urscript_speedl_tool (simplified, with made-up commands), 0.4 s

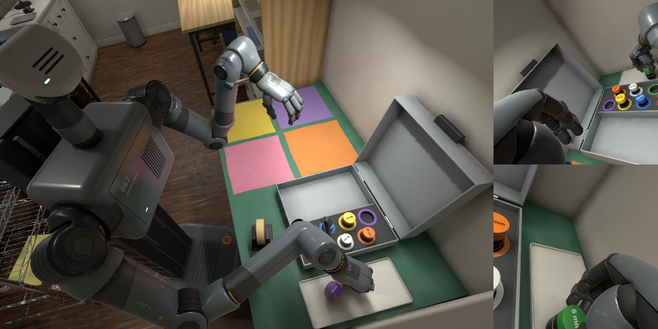R 191 781 150, 0 100 0, 92 0 -40, 28, tips 17 24 123, 25 68 125, 6 69 125, -13 41 60. L 40 541 565, 15 98 -9, -83 17 53, 48, tips 16 -15 123, 26 -79 125, 6 -80 125, -15 -79 121. Base. Camera 1599, -11 80 59, 99 13 0

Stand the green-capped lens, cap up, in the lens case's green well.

right: speedl(in_tool([0.000, -0.001, -0.099, 0.00, 0.00, 0.00]), a=5)
right: rq_move(220)
right: set_thumb([0.000, 0.000, 0.000])
right: set_index([0.000, 0.000, 0.000])
right: set_middle([0.000, 0.000, 0.000])
right: set_ring([0.000, 0.003, -0.008])
left: speedl(in_tool([0.000, 0.000, 0.000, 0.00, 0.00, 0.00]), a=5)
left: rq_move(126)
left: set_thumb([0.000, 0.000, 0.000])
left: set_index([0.000, 0.000, 0.000])
left: set_middle([0.000, 0.000, 0.000])
left: set_ring([0.000, 0.000, 0.000])
set_base([0.000, 0.000, 0.000])
